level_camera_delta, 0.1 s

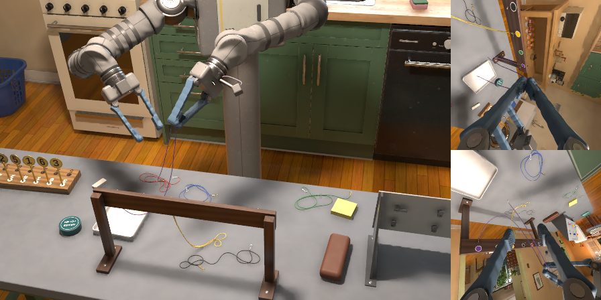R -262 875 1279, 51 72 -47, 79 -18 58, 50. L -172 798 1201, -61 50 -61, -35 -86 -36, 0. Camera 1965, -3 60 80, 100 5 0

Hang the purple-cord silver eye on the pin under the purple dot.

R501514505499501499500 L500501500499500500500
